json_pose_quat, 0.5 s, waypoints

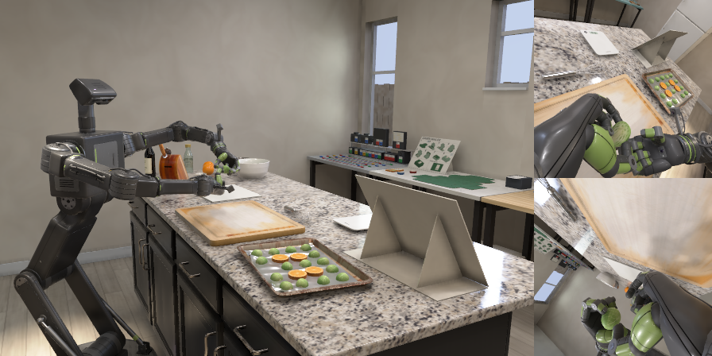R 537 173 194, 0 87 50, -10 50 -86, 29, tips 16 16 107, 16 78 108, 6 44 74, -10 40 66, -21 39 59. L 539 185 208, 0 -87 -50, -94 -17 29, 17, tips 17 -24 107, 17 -67 108, 7 -44 67, -10 -41 60, -22 -40 54. Base. Camera 1184 -1632 534, -24 95 -18, 97 25 0
{"right": {"position": [0.537, 0.173, 0.194], "rotation": [0.865, -0.500, 0.023, 0.043], "gripper": 0.029, "thumb": [0.016, 0.016, 0.107], "index": [0.016, 0.078, 0.108], "middle": [0.006, 0.044, 0.074], "ring": [-0.010, 0.040, 0.066], "little": [-0.021, 0.039, 0.059]}, "left": {"position": [0.539, 0.185, 0.208], "rotation": [0.408, 0.707, -0.500, 0.289], "gripper": 0.017, "thumb": [0.017, -0.024, 0.107], "index": [0.017, -0.067, 0.108], "middle": [0.007, -0.044, 0.067], "ring": [-0.010, -0.041, 0.060], "little": [-0.022, -0.040, 0.054]}, "base": [0.000, 0.000, 0.000]}

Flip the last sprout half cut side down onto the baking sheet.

{"right": {"position": [0.540, 0.204, 0.217]}, "left": {"position": [0.539, 0.185, 0.207], "gripper": 0.014, "thumb": [0.017, -0.025, 0.105], "index": [0.018, -0.063, 0.107], "ring": [-0.010, -0.042, 0.059], "little": [-0.021, -0.040, 0.054]}}
